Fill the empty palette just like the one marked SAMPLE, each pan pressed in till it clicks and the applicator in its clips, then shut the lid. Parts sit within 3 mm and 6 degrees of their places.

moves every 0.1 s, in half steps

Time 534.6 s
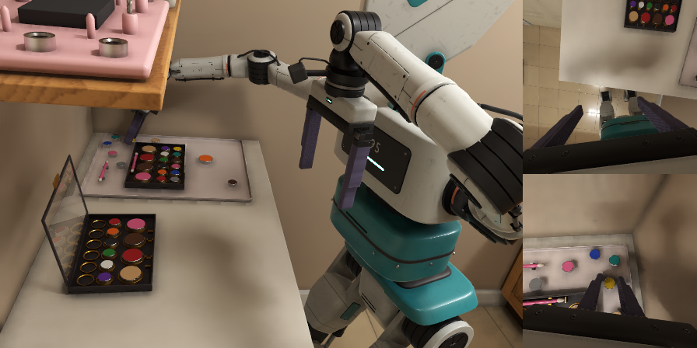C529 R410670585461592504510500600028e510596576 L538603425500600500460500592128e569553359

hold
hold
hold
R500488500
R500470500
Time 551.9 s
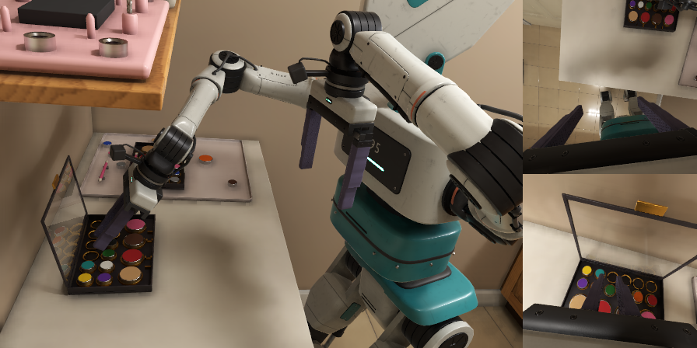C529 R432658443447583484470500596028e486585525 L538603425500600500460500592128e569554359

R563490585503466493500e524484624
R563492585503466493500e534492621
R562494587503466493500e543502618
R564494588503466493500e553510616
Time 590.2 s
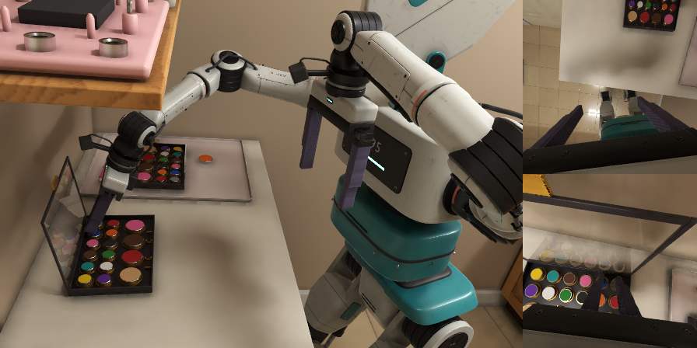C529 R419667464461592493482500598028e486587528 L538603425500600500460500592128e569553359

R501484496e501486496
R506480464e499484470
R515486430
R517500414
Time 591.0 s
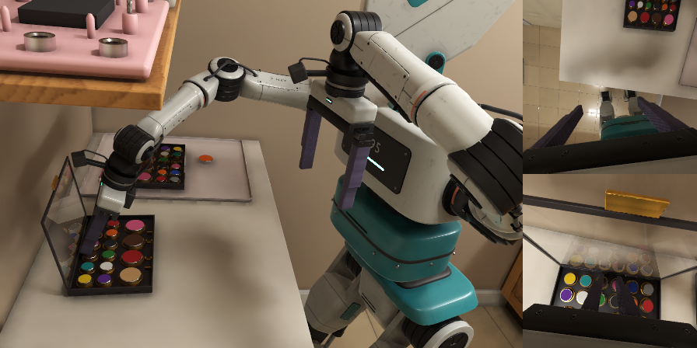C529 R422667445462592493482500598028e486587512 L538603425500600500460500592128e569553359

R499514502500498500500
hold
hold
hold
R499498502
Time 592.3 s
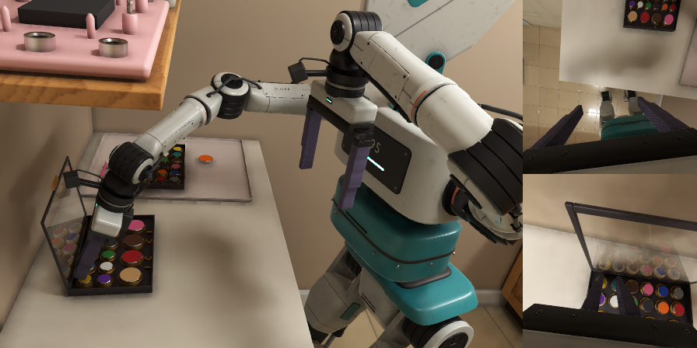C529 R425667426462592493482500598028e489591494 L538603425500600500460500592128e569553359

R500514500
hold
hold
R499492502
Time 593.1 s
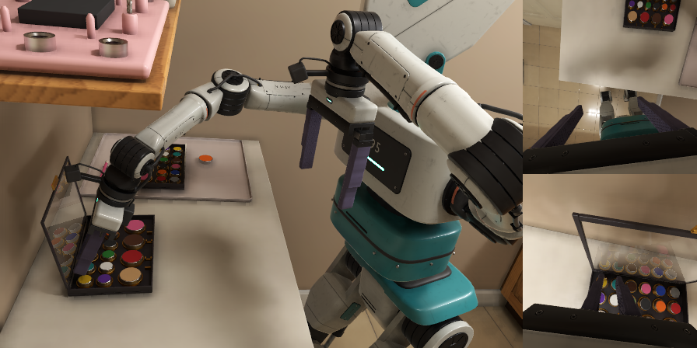C529 R426663426462592493482500598028e489589495 L538603425500600500460500592128e569553359

hold
R500498504500500500540
R501488524500500500540
R502478550500502500540
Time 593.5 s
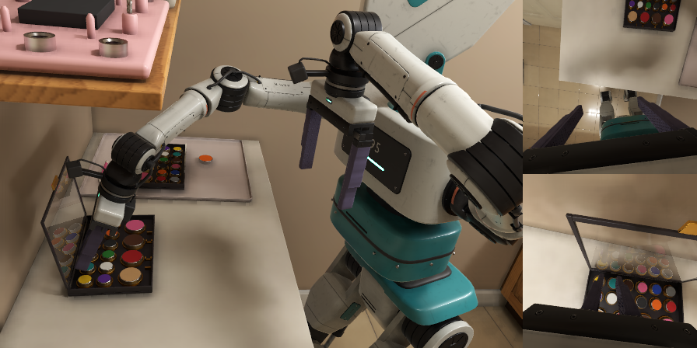C529 R426662430461592493482500598029e489588498 L538603425500600500460500592128e569553359

R503476581500502500540
R503480600500502500540e490466601
R501484610501502498540e497470604
R500486610501502498540
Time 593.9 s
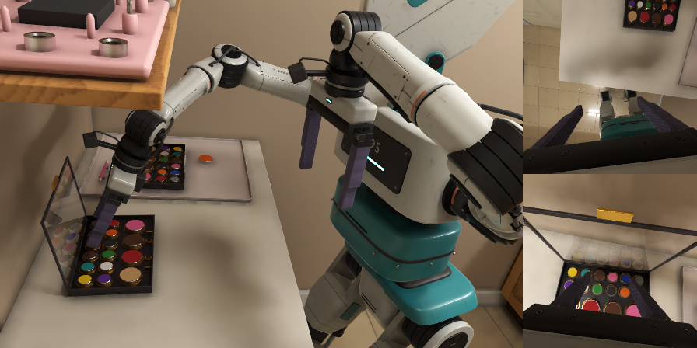C529 R426657452461592493484500599099e487581518 L538603425500600500460500592128e569553359

R493490609501502498539
R489492610
R484494610
R483494609501502498500
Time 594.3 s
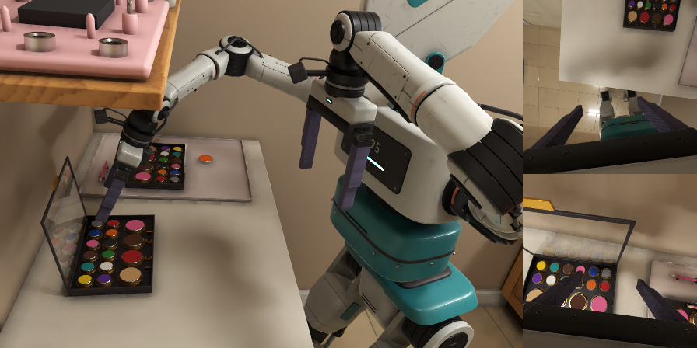C529 R424655475461592493484501599128e490580539 L538603425500600500460500592128e569553359

R479494608
R475496606e524504563
R469498606502504501500e525504555
R464500606e522510547
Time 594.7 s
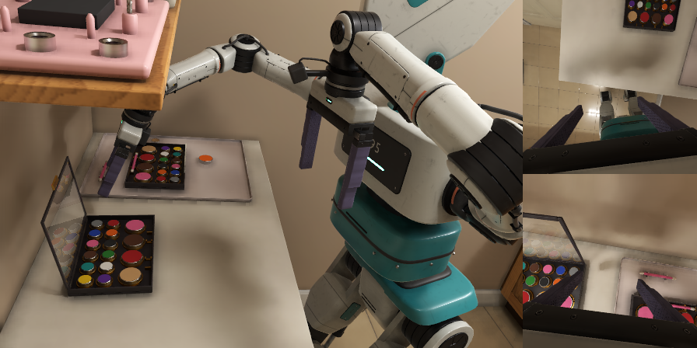C529 R418655499461592494486500599128e496581554 L538603425500600500460500592128e569553359

R463504604e519514540
R459504602500502500500
R456506601
R454510596500502500500
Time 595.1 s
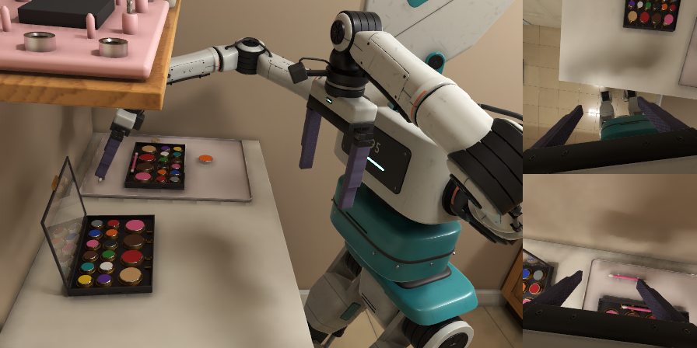C529 R409656521461592495487500599128e500585562 L538603425500600500460500592128e569553359

R458516580
R468522560502502501500
R481524531
R492524510
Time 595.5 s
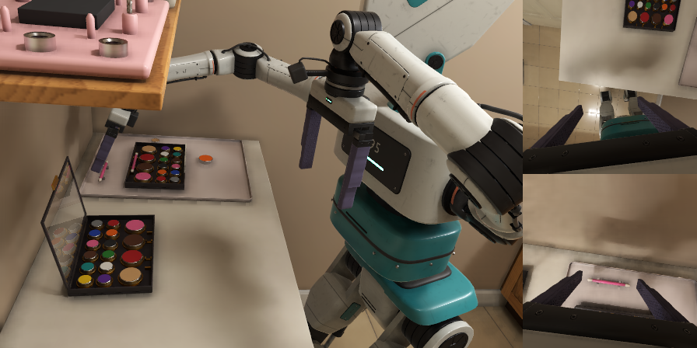C529 R403661532462592495488500599128e499588562 L538603425500600500460500592128e569553359

R500516500500502500500
R500504500
hold
hold
R499516497
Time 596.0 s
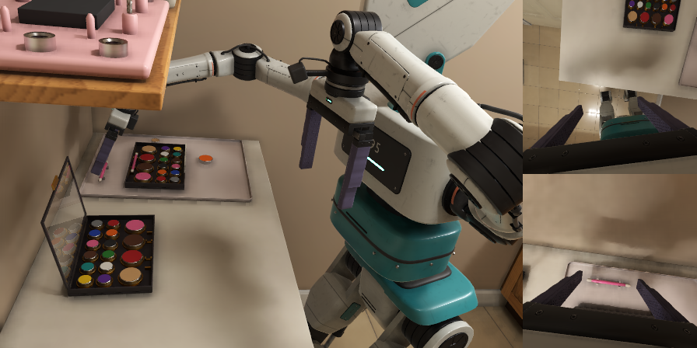C529 R403662532461592495489500599128e499589562 L538603425500600500460500592128e569553359

R499532497
R500536500
R500526500
R500514500
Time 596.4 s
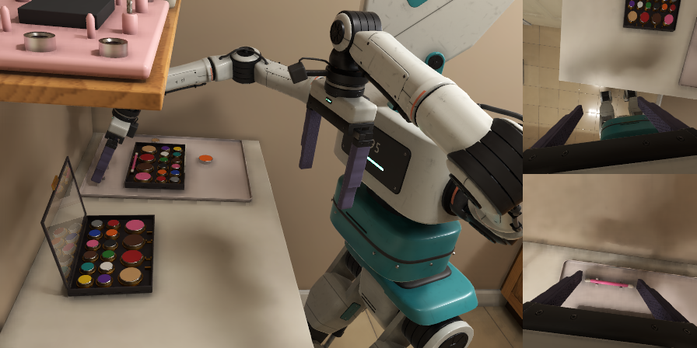C529 R403668532462592496489500599128e498591561 L538603425500600500460500592128e569553359

hold
hold
hold
R500500500500500500484
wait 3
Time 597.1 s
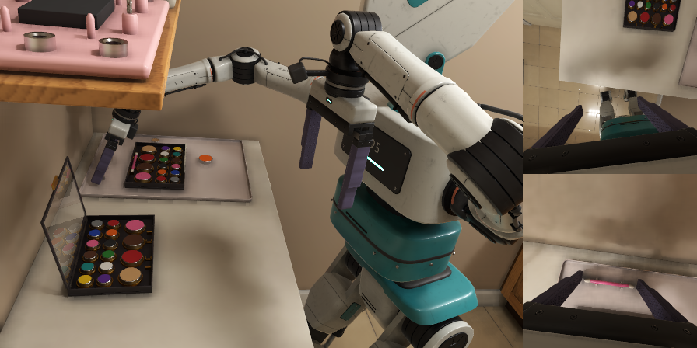C529 R403669532461592496489500599122e498592561 L538603425500600500460500592128e569553359

hold
hold
R500490500
R500470500
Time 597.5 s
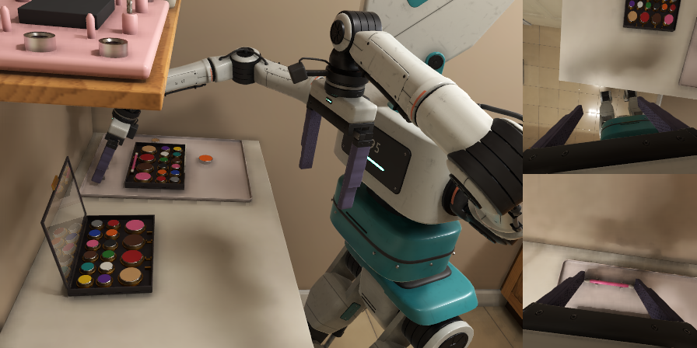C529 R403668532462592496489500599117e498591561 L538603425500600500460500592128e569553359

R510460485
R528462457e510474508
R541470434500498500500e507474505
R549478420
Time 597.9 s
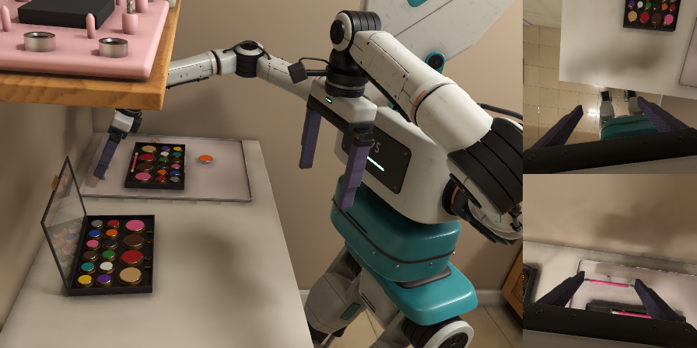C529 R408660523461592495488500599117e499587562 L538603425500600500460500592128e569553359

R553484416501498498500
R554488412
R555490410500498500500
R555494410500496500500
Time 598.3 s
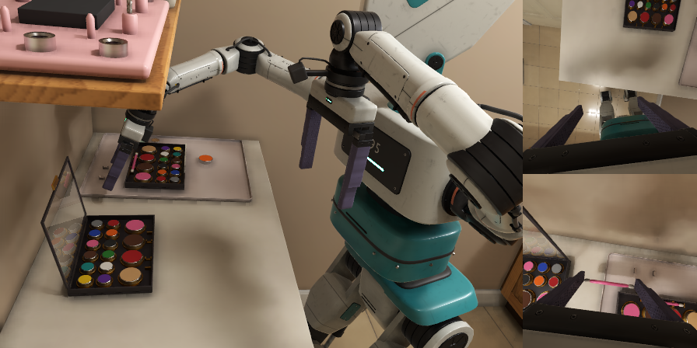C529 R420657504461592495487500599117e498584560 L538603425500600500460500592128e569554359

R554496412e485482468
R555498410e484478464
R555498410498496499500e482482458
R553500409
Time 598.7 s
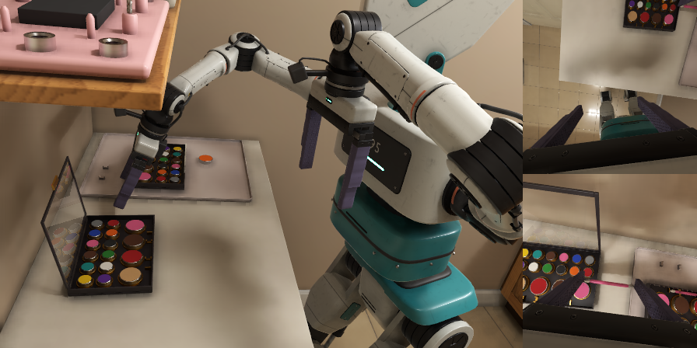C529 R432656485461592494485500599117e495580552 L538603425500600500460500592128e569553359

R554502412
R554504412501498498500
R555506410500496500500
R555510410e484490427
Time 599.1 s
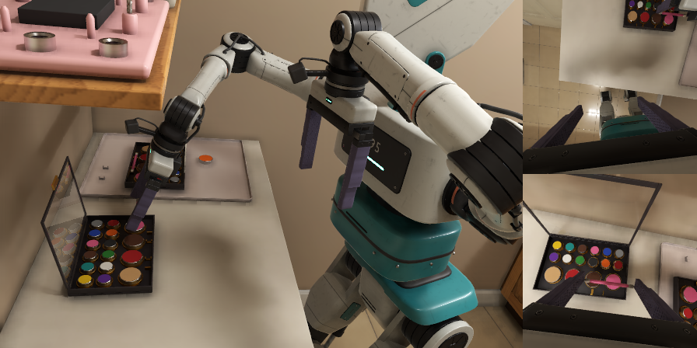C529 R443657465461592494483500599117e490578539 L538603425500600500460500592128e569553359

R549516420498498499500e488492433
R538520437498498499500
R524526460
R511528483
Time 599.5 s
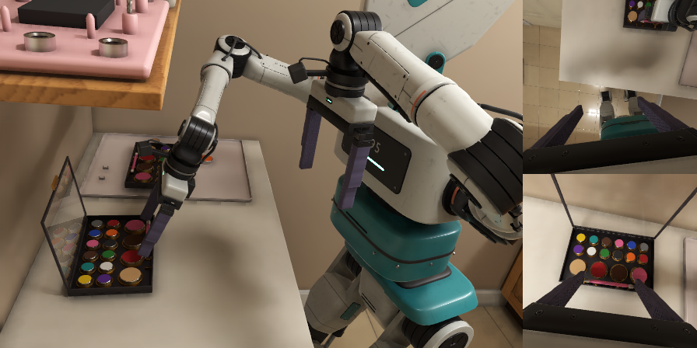C529 R452662451461592493482500598117e488578527 L538603425500600500460500592128e569553359

R503522497
hold
hold
hold
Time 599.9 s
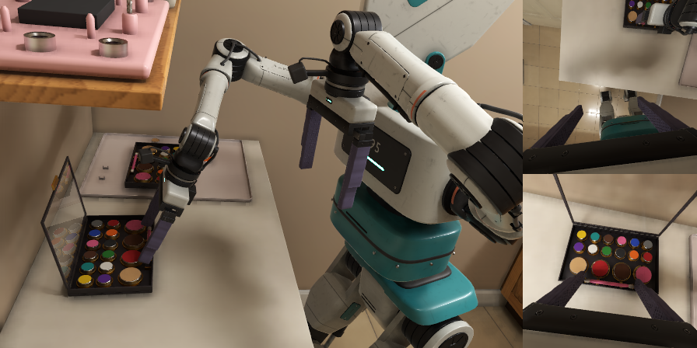C529 R452664451462592493482500598117e488579526 L538603425500600500460500592128e569553359

R497506501
R497514501
R499516502
R500512500
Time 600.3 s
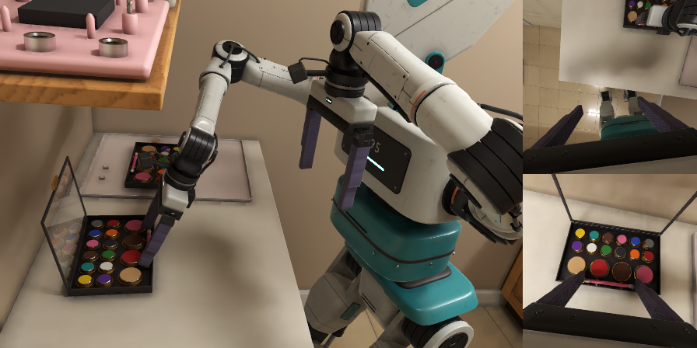C529 R452667451462592493482500598117e487580526 L538603425500600500460500592128e569553359

R500508500
R500506500
R500504500
hold
hold
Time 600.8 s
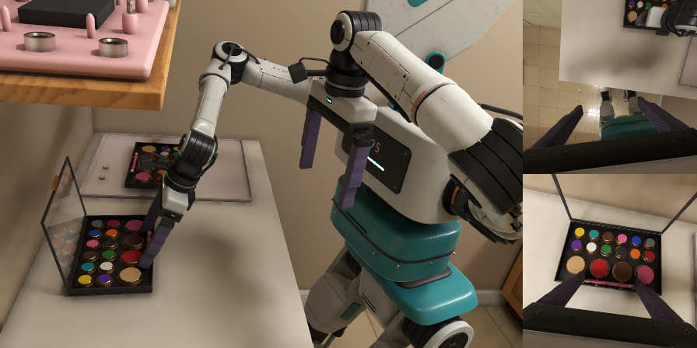C529 R452668451461592493482500598117e487581526 L538603425500600500460500592128e569553359

R500502500500500500515
R500502500500500500506
hold
hold
hold
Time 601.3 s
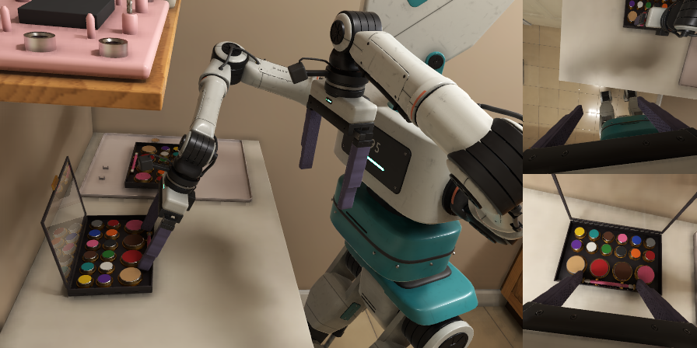C529 R452668451461592493482500598126e487581526 L538603425500600500460500592128e569553359

hold
hold
hold
R500480500
R496458499
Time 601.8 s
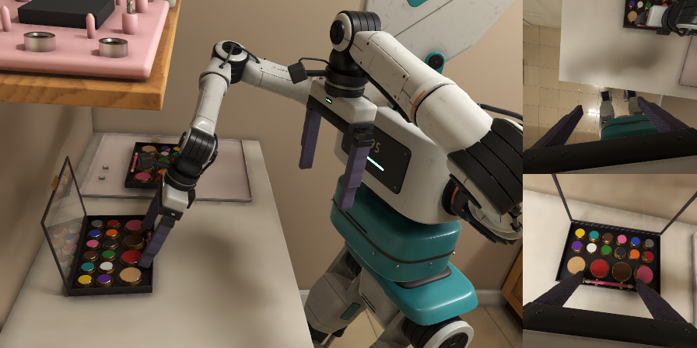C529 R452665451461592493482500598123e487581526 L538603425500600500460500592128e569553359

R483444495499500502500
R464438492500500504500
R450432491499500508500
R442428488498500510500e507472492
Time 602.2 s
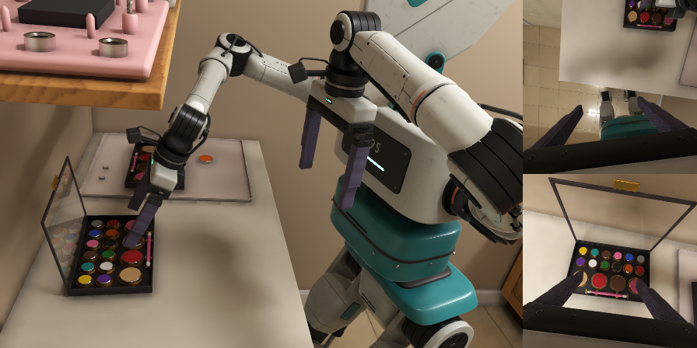C529 R443652449458590492482500598123e488576526 L538603425500600500460500592128e569553359

R438426488498500510500e507474488
R436428488498500510500e507476483
R436428488498500510500e506480481
R436428488498500510500
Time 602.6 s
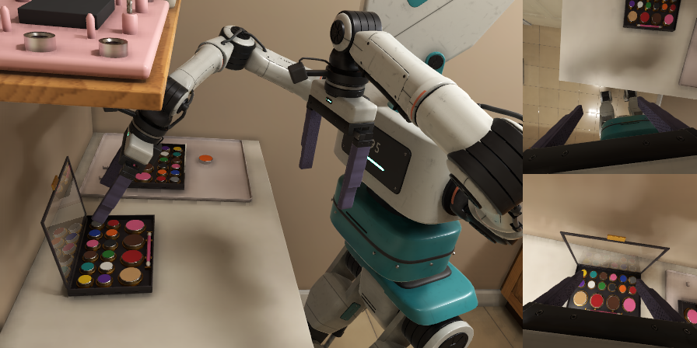C529 R429635447452587491482500598123e490571523 L538603425500600500460500592128e569553359

R434430487498500510500
R434434487498500510500
R442448488498500510500
R454464491498500510500
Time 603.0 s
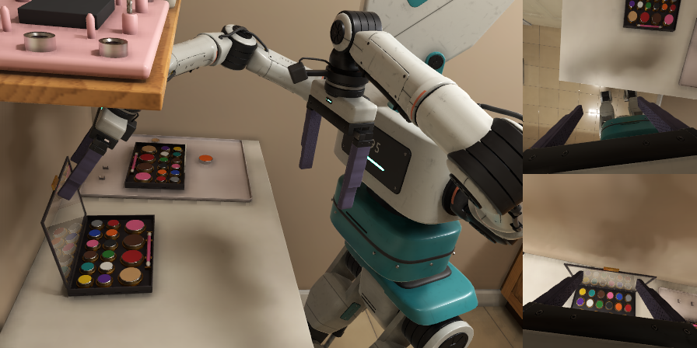C529 R416623444446584490482500598123e490569516 L538603425500600500460500592128e569553359

R474488496
R492506499
hold
hold
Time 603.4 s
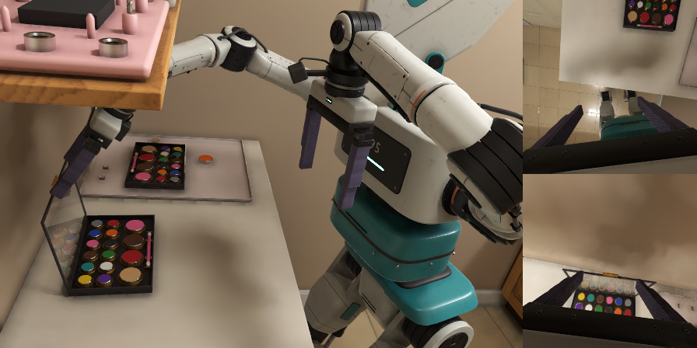C529 R414623444444583490482500598123e490569515 L538603425500600500460500592128e569553359

R500500500
hold
R500502500500500500460
R496508499500500500460
R492514499500500500460
R490518498
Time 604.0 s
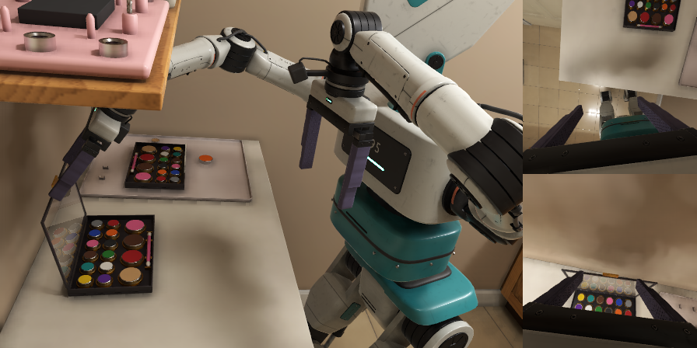C529 R413624444444583490482500598123e490570515 L538603425500600500460500592128e569553359

R492518499
R492516499500500500460
R494512500500500500471
R496506499
